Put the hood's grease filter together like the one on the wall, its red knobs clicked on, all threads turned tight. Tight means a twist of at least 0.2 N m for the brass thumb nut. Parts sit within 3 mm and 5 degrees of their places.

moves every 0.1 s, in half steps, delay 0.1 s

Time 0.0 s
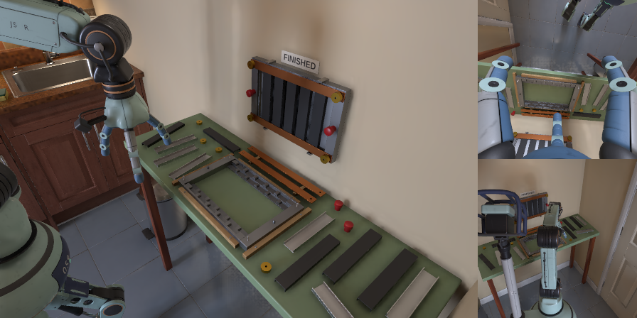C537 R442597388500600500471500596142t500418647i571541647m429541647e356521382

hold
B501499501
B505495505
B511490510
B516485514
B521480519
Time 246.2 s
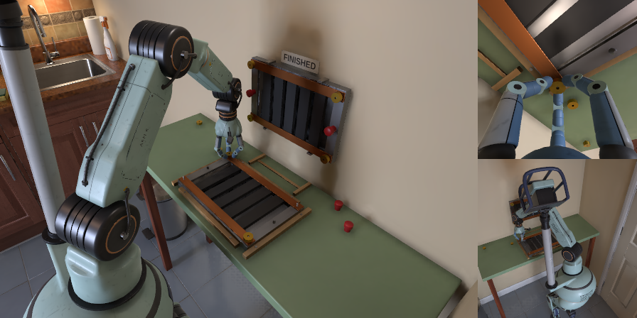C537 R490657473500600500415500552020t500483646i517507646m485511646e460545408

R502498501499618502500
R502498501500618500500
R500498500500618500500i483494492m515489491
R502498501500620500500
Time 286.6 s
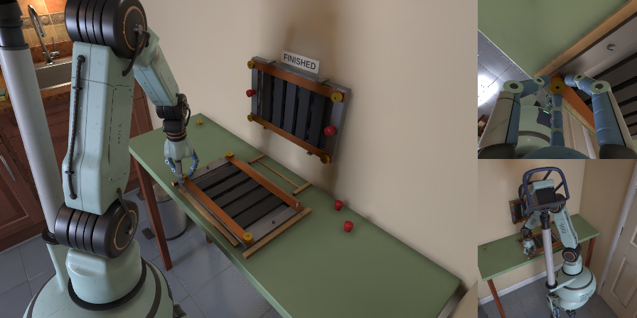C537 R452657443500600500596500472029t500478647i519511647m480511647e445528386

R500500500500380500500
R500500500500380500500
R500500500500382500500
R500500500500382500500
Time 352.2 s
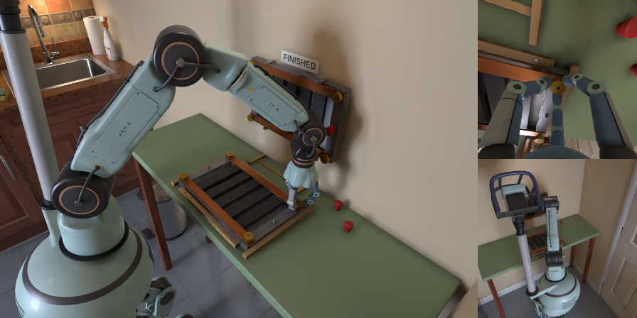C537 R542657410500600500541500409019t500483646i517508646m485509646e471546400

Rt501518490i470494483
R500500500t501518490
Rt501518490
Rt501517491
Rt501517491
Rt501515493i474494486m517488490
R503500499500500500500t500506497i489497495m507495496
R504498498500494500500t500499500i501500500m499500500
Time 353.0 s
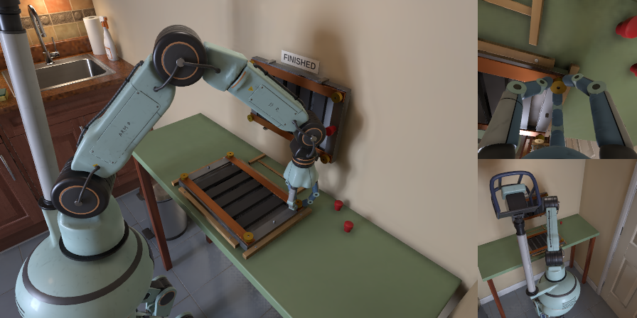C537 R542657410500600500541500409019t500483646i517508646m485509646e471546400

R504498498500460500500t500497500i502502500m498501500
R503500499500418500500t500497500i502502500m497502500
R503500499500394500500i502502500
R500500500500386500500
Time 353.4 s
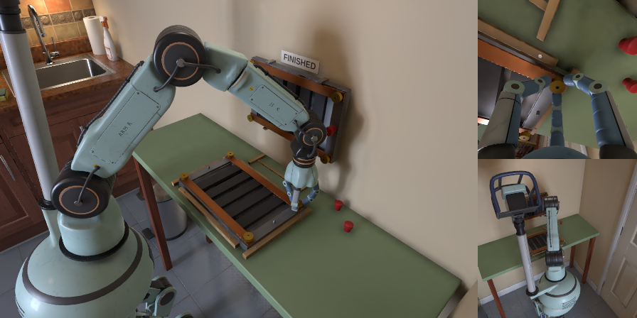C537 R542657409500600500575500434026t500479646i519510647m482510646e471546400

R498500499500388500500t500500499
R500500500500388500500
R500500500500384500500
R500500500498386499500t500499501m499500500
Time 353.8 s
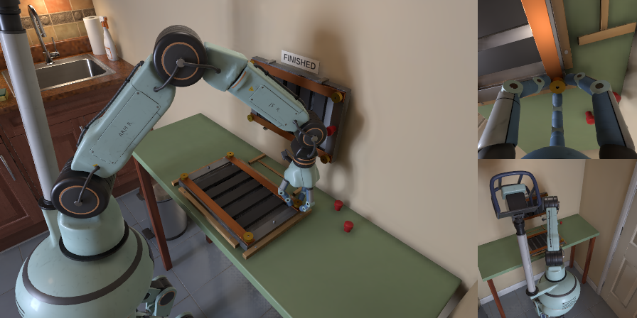C537 R542657409500600500599500513028t500479646i521510647m481511646e471546400

R500500500498388499500i499501500
R500500500500388500500
R500500500500386500500t500499500
R500500500500386500500
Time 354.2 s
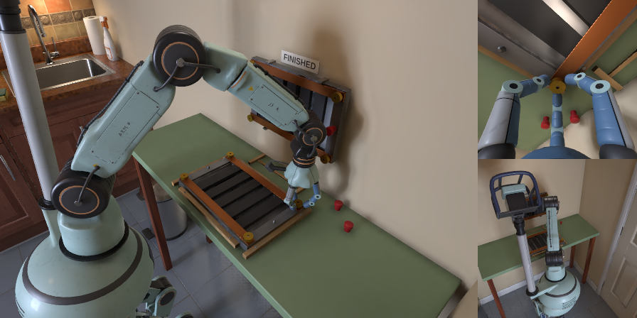C537 R542657409501600500564500577029t500478647i520511647m481511646e471546400

R500500500500386500500
R500500500498392499500
R500500500498424499500
R500500500500470500500
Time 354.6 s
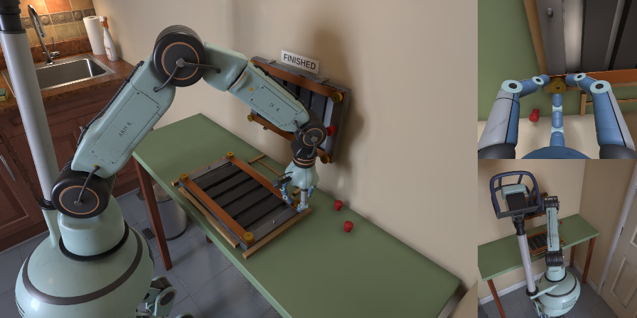C537 R542657409501600500478500598029t500477646i520511647m481511646e471546400

hold
R500500500
Rt500503500i496498499m502499500
Rt500504500i495497499m504498500
R500500500500502500500t500504500i495497500
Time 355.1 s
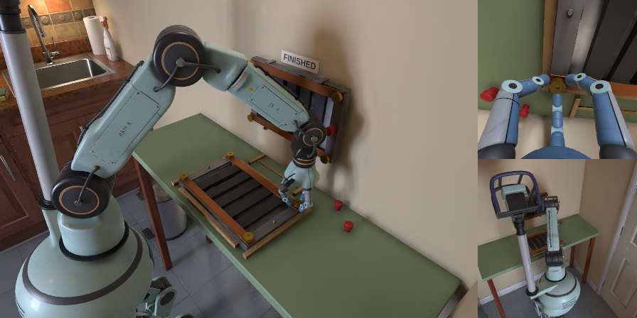C537 R542657409501600500471500596027t500479646i518511647m481511646e471546400

Rt500504500i501500500m504498500
R500500500500502500500t500502499i497499499m502499499
Rt500509496i488493493m511494494
R500500500500504500500t500513493i481489489m517490490
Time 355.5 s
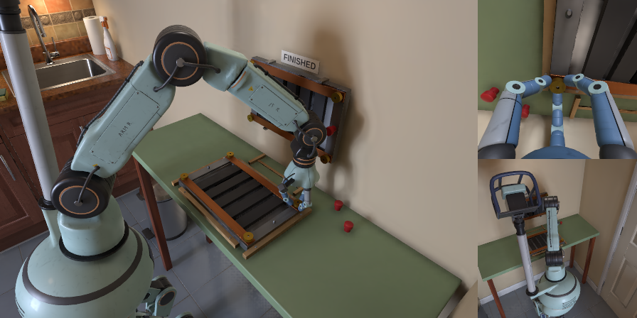C537 R542657409501600500473500596023t500481647i517510647m483510647e471546400

R500500500500528500500i483490490
R500500500500554500500i483491491
R500498500500568500500m515490492
R500498500500572500500t500512495i480494491m514488491
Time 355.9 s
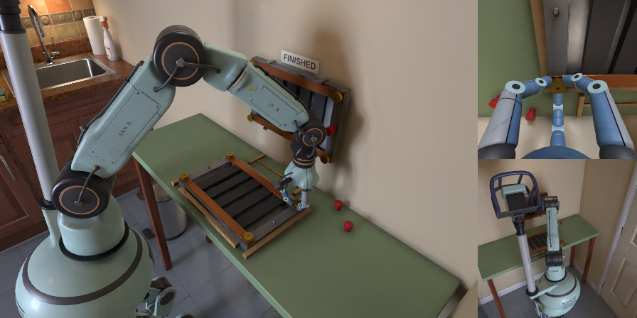C537 R542657409501600500493500600020t500482645i517506646m486511646e471546400

R500498500500572500500t500514493i476496488m515484489
R500498500500572500500t500516492i473497486m515481487
R500498500500574500500i471499486m515478487
R500498500502574501500m514477487
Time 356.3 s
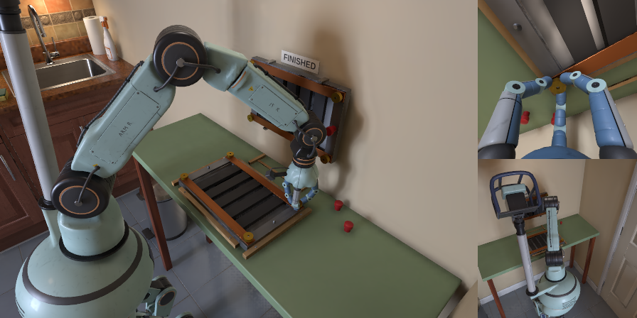C537 R542657409501600500545500589020t500483645i519503645m489514645e471546400

R500498500502558501500i470500486m513476487
R500498500500540500500
R500498500500528500500i469501485m512474486
R500498500500526500500
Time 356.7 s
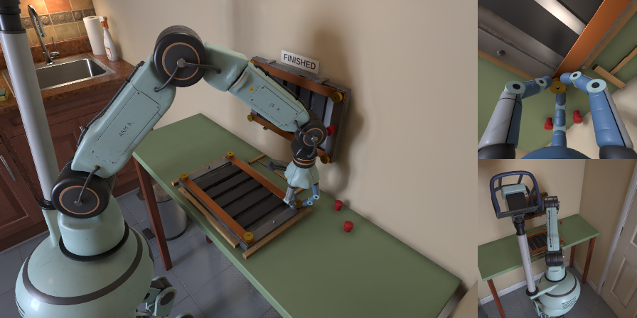C537 R542657409500600500578500563020t500483645i518504646m489514645e471546400

R500498500500526500500
R500500500500496500500t501517491i474494485m512474486
hold
Rt501518491i477492486
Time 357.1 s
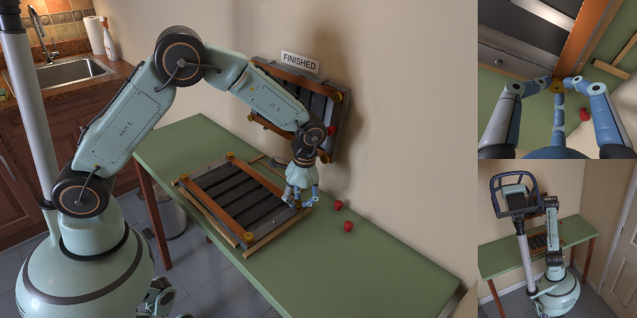C537 R542657410500600500582500557019t500481646i513511645m487511645e471546400

hold
Rt501518491i478491487
Rt501515493i482493490m513481489
Rt500506498i493497497m505493497
Rt500499500i501501500m499500500
Rt500497500i502502500m497501500
Rt500495500i503503500m495501500
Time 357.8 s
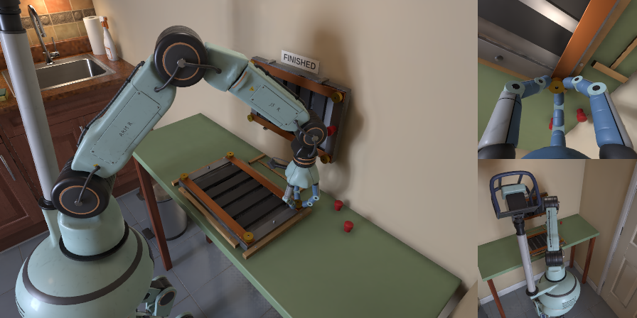C537 R542657410500600500582500557022t500480646i515511646m486512646e471546400

Rt500494500i506502500m493501500
Rt500496500i507502500m493501500
Ri505500501m495501501
Rm498500501
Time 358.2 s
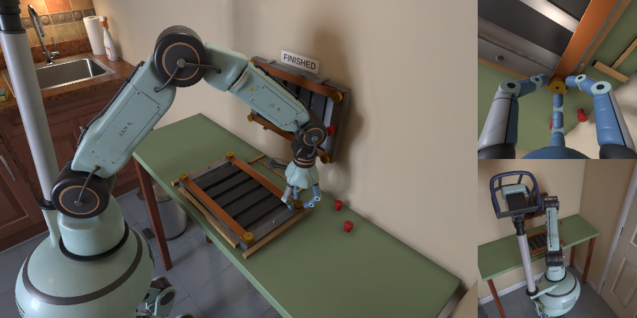C537 R542657409500600500582500557034t500474646i521514646m479513646e471546400

hold
R500498500
R502480497501500498500
R510464492502500497500
R539468473509498489500
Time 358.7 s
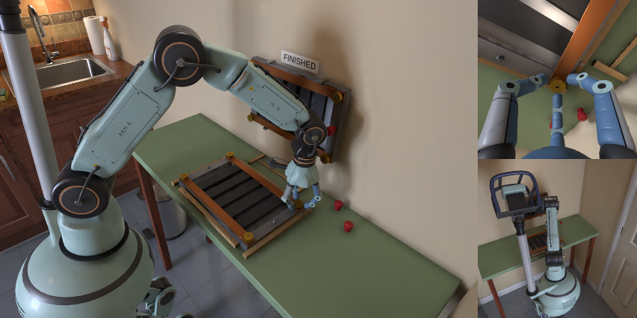C537 R543656409501600500582499557036t500474646i522513647m478513647e470545399

R570486454516496479500
R590498467516496479500
R598500496512498484500
R590502527506498490500
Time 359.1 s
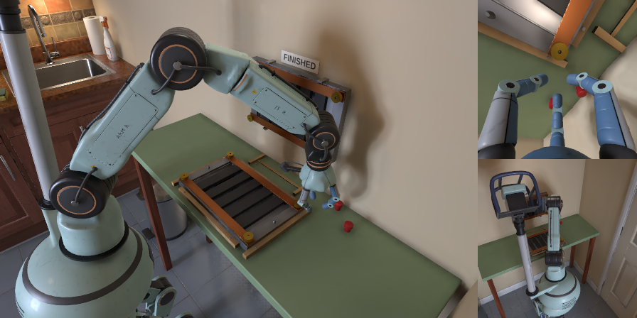C537 R559651403513599511580483558035t500474646i522513647m478513647e476549394

R575502543503500495500
R553500539
R533500526
R513500513
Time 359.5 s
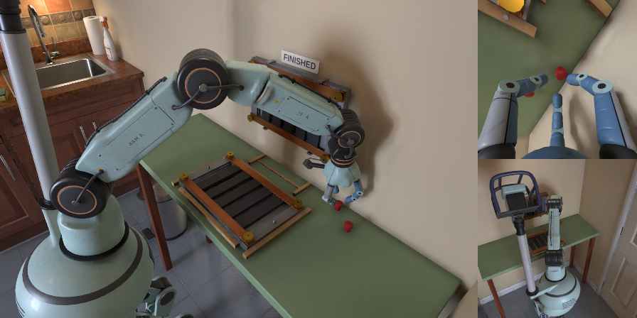C537 R573651410516598513579480558035t500474646i522513647m478513647e483558396

R504500505
hold
hold
hold
R499514502500498500500
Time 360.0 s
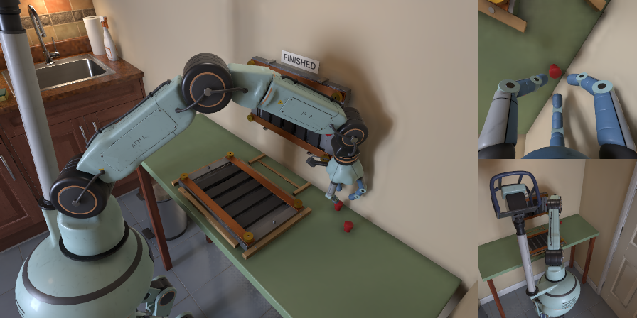C537 R574651411516598513579479558035t500474646i522513647m478513647e483559396

R498528503
R498534503500498500500
R498534503
R499528502
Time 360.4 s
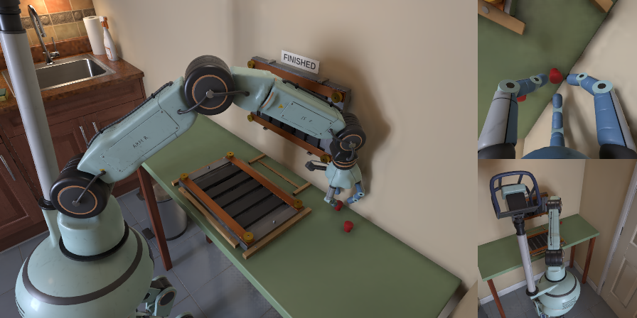C537 R574657412516598513578479559035t500474646i522513647m478513647e485561397

R500520500
R500510500
hold
hold
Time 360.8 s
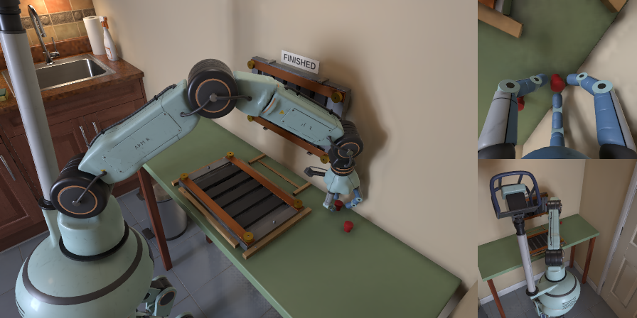C537 R574661412516598513578479559035t500474646i522513647m478513647e486562397

R500502500t500504500i496497500m504497500
hold
R500502500i496497500m504497500
Rt500504501i495497500m505497500
Rt500504501i495497500m505497500
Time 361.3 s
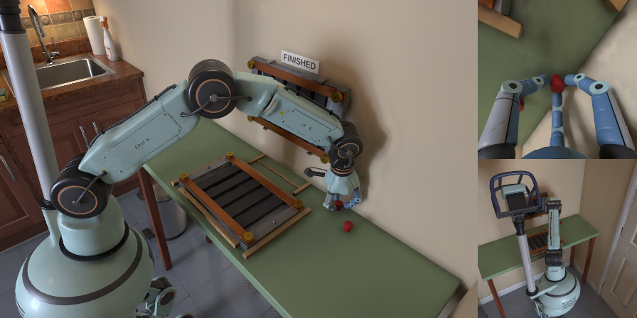C537 R574661412516598513578479559027t500478646i519511647m481511647e486562397

Rt500504500i495497500m505497500
Rt500502499i498499499m502499499
Rt500507497i491495495m509495495
R500498500t500512494i484491491m516491491
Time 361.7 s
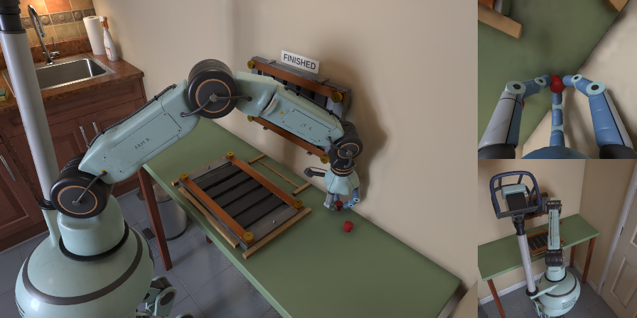C537 R574661412516598513578479559022t500480647i516509647m484509647e486562397

R500480500t500516492i480489488m520489488
R497460498
R477450480
R454450464i482489489
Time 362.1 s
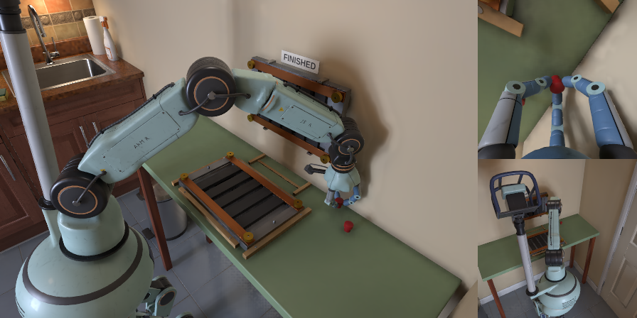C537 R573656412516598513578479559019t500482646i515509646m485508646e482557396

R432468450
R419488446
R411498450
R404500460
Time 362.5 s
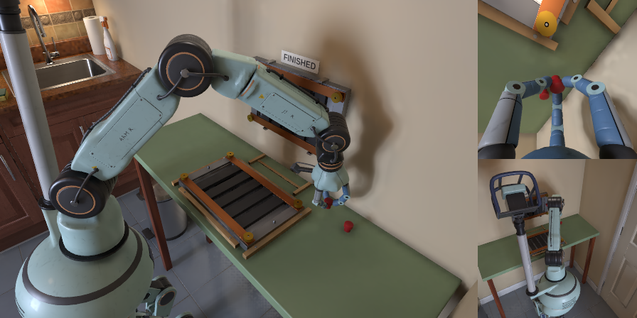C537 R557650401517598513578479559019t500482646i515508646m485508646e470544392

R401500470
R402500475
R409500480
R423502484
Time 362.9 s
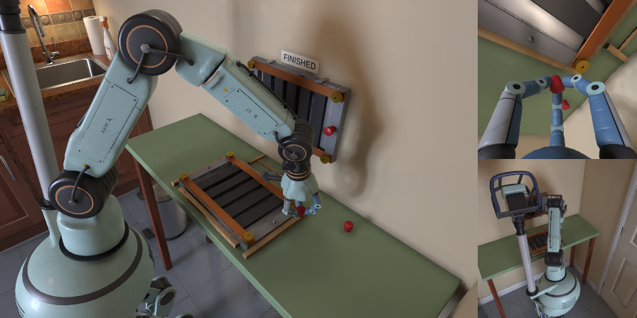C537 R539650395517598513578478559019t500482646i515508646m485508646e459536391

R448506488
R469508492
R488506497
hold
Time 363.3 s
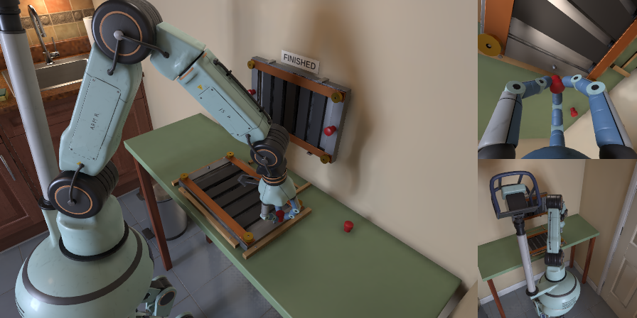C537 R526651392516598513578479559019t500482646i515508646m485508646e452531390

hold
R500500500
hold
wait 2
R492504509498500503500t500522488i472485480m527484480
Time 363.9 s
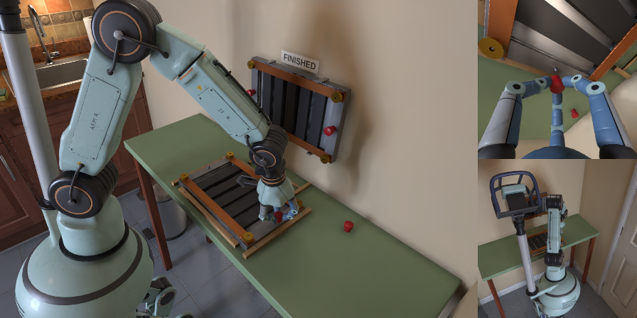C537 R526651392516598513578479559019t500482646i515508646m485508646e452531391

R483508515495500508500t500529482i465480471m534480471
R487516513i465480470m535480470
R497522505
R500520500t500529482
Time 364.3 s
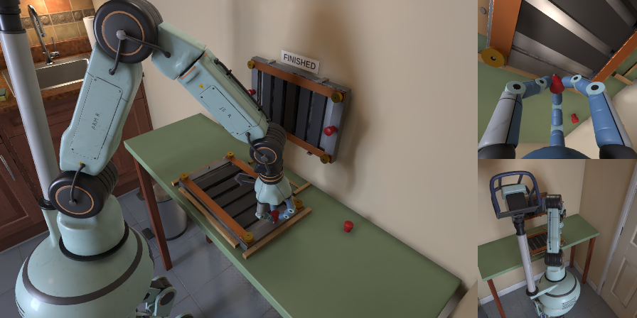C537 R523653394513599511579483559017t500483646i514508646m486508646e453532392

R500514500
R500510500
R500512500
hold
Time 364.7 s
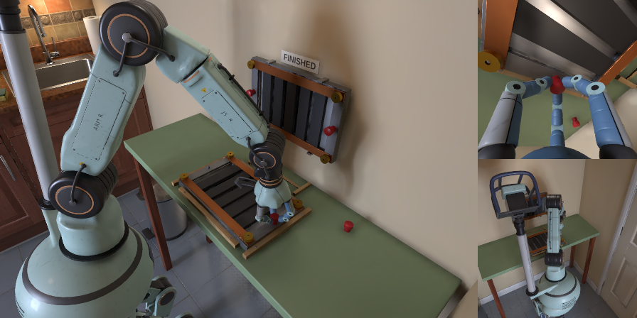C537 R523656394513599511579483559017t500483645i514509646m486508646e454533392

hold
R500514500
R500516500
R500518500
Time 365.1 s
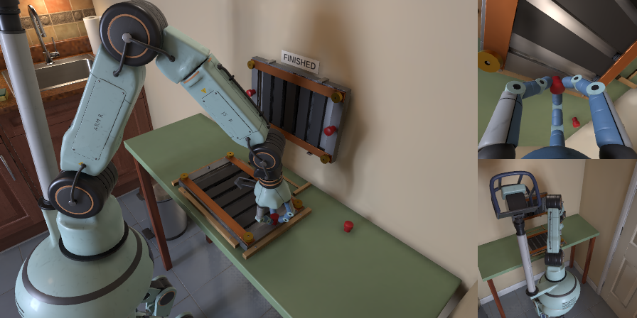C537 R523656394513599511579483559017t500483645i514509646m486508646e455533392

R500518500
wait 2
R500512500
R500506500
R500502500
R500498500
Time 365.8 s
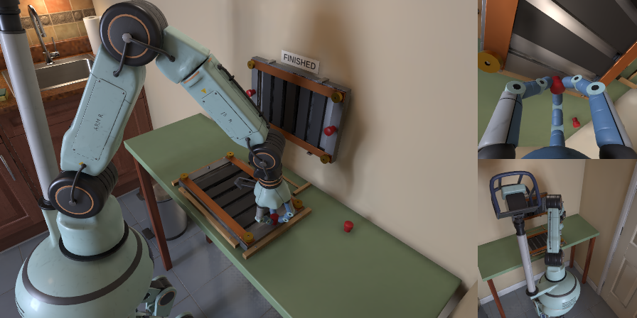C537 R523656394513599511579483559017t500484645i514509646m486509646e454533392

hold
hold
R500498500
R500496500
hold
hold
R500500500
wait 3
Rt500518490i477487485m523487485
R500498500t500503498i496497498m505497498
R500496500t500498500i501501500m499501500
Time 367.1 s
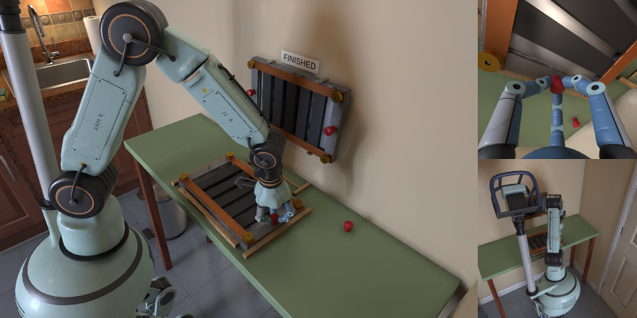C537 R523656394512599511579484559019t500482646i515509646m485508646e454533392

Rt500497500i503502500m497502500
Rt500494500i506504500m494504500
Rt500493500i507504500m494504500
Rt500495500i505503500
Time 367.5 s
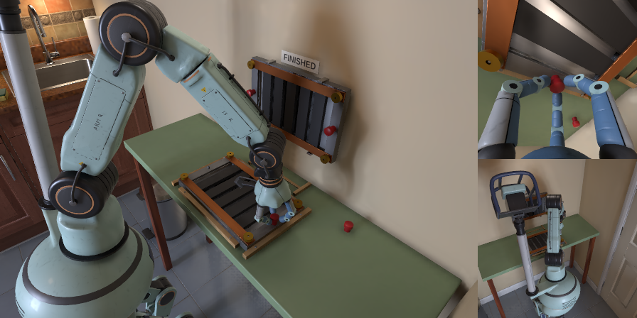C537 R523656394512599511579483559031t500476646i520512646m480512646e454533392

Rt500498500
Rt500500501i501500500
hold
R501494498500498500500
R509478494497494501500
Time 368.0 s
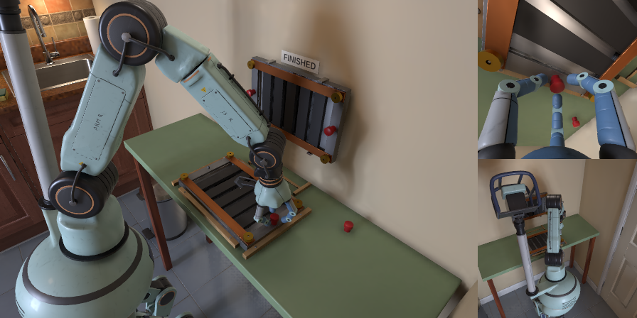C537 R523655394512599511579484559036t500474647i522513646m477513646e454533392

R528472482494486501500
R557484463491470504500
R581496445488458507500
R592500438487452509500
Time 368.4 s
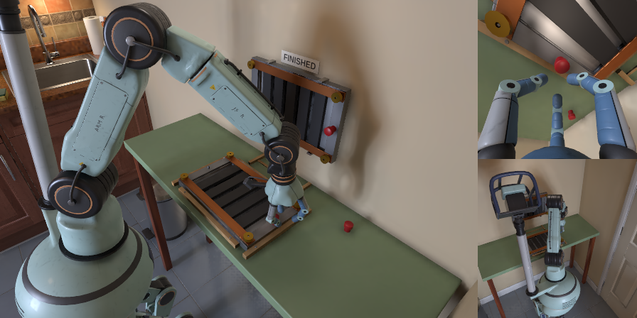C537 R534651386508599507565490575036t500474647i523513646m477513646e461536389

R592500445488454507500
R596500462490458505500
R601502486492466505500
R600502521493480503500
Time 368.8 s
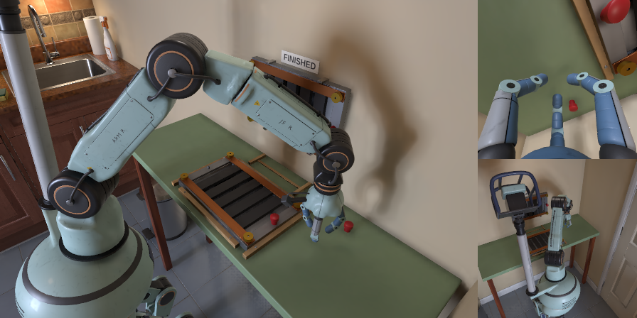C537 R552651378501600502541498591036t500474647i523513646m477513646e473546386

R593500548497490501500
R578500557
R563500550
R544500535
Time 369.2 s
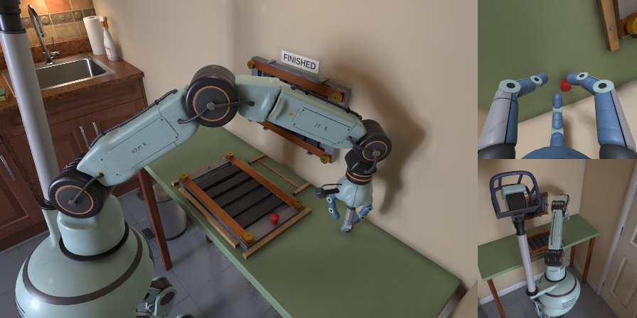C537 R571651387499600500535501594036t500474647i523513646m477513646e487562388

R525500521
R511498509
hold
R500500500
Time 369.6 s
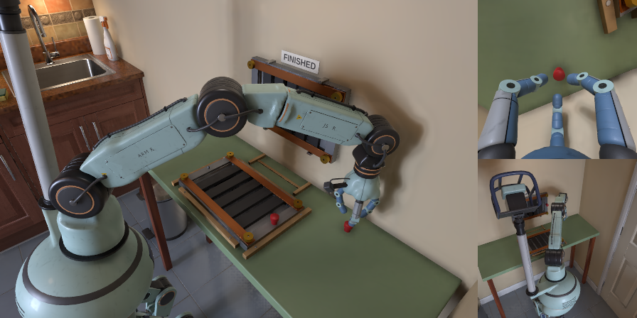C537 R576651391500600500535500594036t500474647i523513646m477513646e491569390

hold
hold
R499516502
R498532503
R499538502
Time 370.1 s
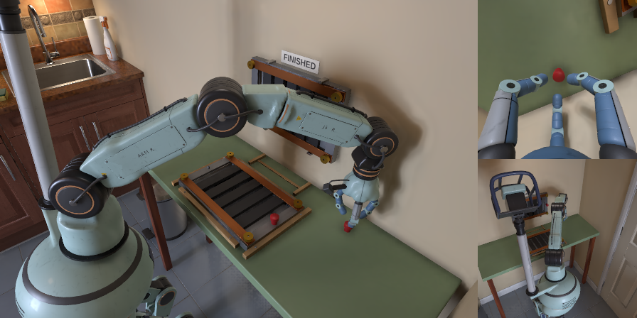C537 R575653391500600500535500594036t500474647i523513646m477513646e491569390

R501534503
R499528502
R500522500
R500514500
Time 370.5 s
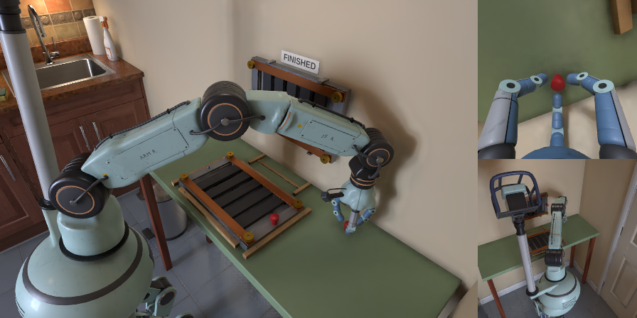C537 R575660391500600500535500594036t500474647i523513646m477513646e492572390

hold
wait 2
Rt500505500i496498500m504498500
hold
Rt500505500m504498500
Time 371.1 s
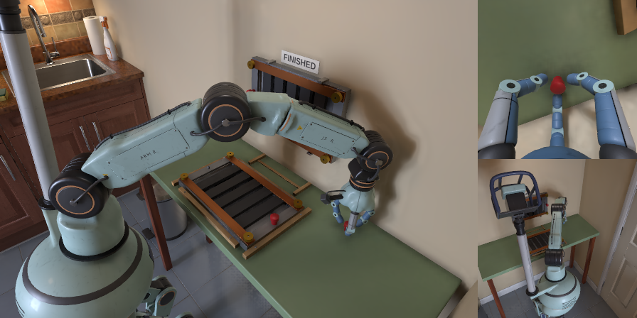C537 R575661391500600500535500594033t500476647i521512646m479513646e493572390

Rt500505500i496498500m504497500
Rt500505500i496498500m504497500
Rt500505500i496498500m504497500
Ri499499500m504498500
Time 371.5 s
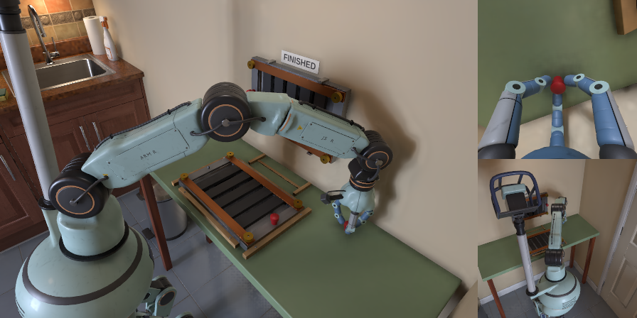C537 R575661391500600500535500594023t500482647i517510647m483510647e493572390

Rt500505497i494496497m506496497
Rt500511494i487492492m513492492
Rt500515491i480489488m519489488
R500488500i481489489m518490489
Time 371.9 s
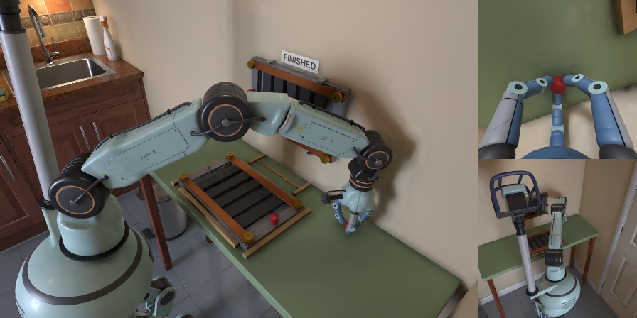C537 R575661391500600500535500594019t500484646i516509646m485509646e493572390

R500470500t500514493i482490490m517490490
R488454490
R466448471m517489490
R443458463
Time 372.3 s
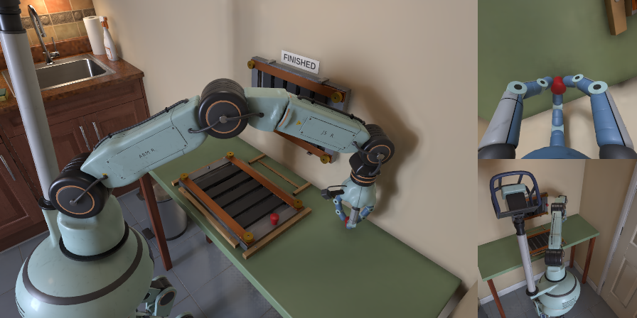C537 R573654390500600500535500594019t500484646i516509646m485509646e489565389

R420480465
R410496488
R409498523
R416498553
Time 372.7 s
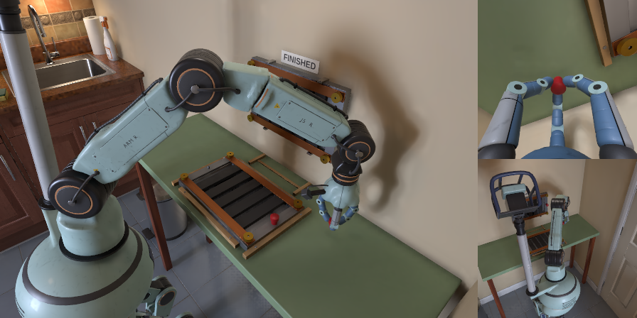C537 R559650385501600500535500594019t500484646i516509646m485509646e479552389

R419500567
R424500567
R423500569
R423500572
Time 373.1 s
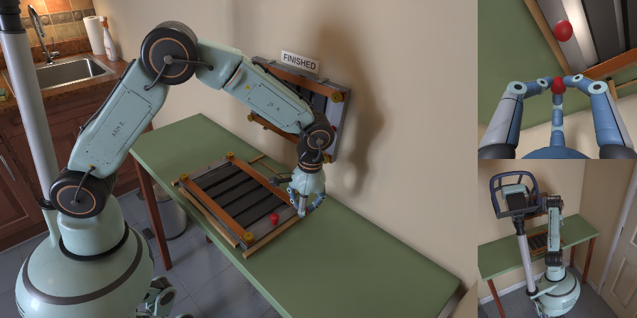C537 R541650398501600500535500594019t500484646i516509646m485509646e467541395

R423500572
R423500572
R424500570
R423500569
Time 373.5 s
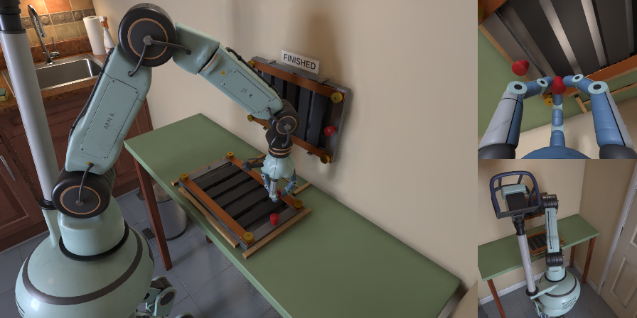C537 R524650413501600500535500594019t500484646i516509646m485509646e456535400

R423500569
R424500570
R425500569
R424500570
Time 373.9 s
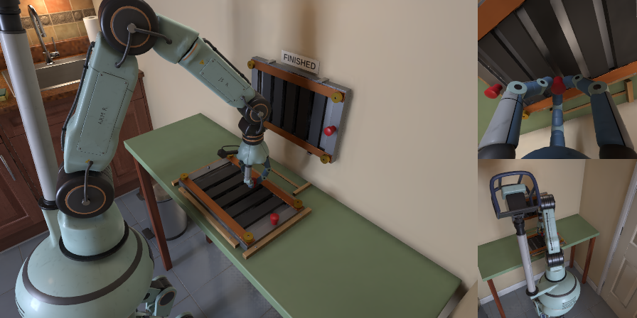C537 R507651429501600500535500594019t500484646i516509646m485509646e446531403

R424500570
R423500569
R425500569
R430500565
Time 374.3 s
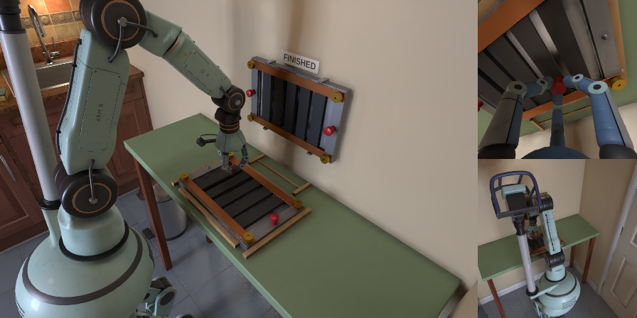C537 R488651446501600499535500594019t500484646i516509646m485509646e438528407

R437500557
R453504544
R470508528
R486508515
